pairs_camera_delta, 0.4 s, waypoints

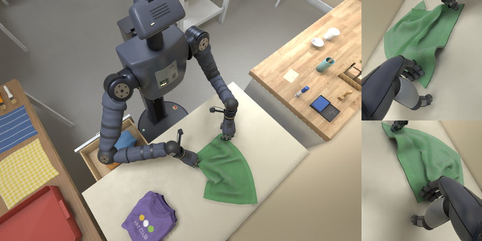R 49 220 1014, -7 37 93, 96 27 -4, 46, tips 15 17 125, 21 77 125, 4 78 126, -13 78 122, -28 80 109. L 259 77 1079, -2 34 94, -5 -94 34, 46, tips 15 -16 124, 21 -77 125, 4 -77 125, -12 -78 121, -28 -79 109. Base. Camera 1839, 2 -38 -92

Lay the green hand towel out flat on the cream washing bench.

R: position x=-44 y=+7 z=-1 rotation rx=+0.0 ry=+0.1 rz=+0.1 grip=-1 thumb thumb_x=+0 thumb_y=+0 thumb_z=+0 index index_x=+1 index_y=+0 index_z=+0 middle middle_x=+0 middle_y=-1 middle_z=+0 ring ring_x=+0 ring_y=+0 ring_z=-1 little little_x=+0 little_y=+0 little_z=+0 | L: position x=-35 y=-6 z=+5 rotation rx=+0.1 ry=+0.1 rz=-0.4 grip=+1 thumb thumb_x=+0 thumb_y=+0 thumb_z=+0 index index_x=+0 index_y=+0 index_z=+0 middle middle_x=+0 middle_y=-1 middle_z=+1 little little_x=+0 little_y=+0 little_z=+0 | base forward=+0 left=+0 turn_left=+0.0
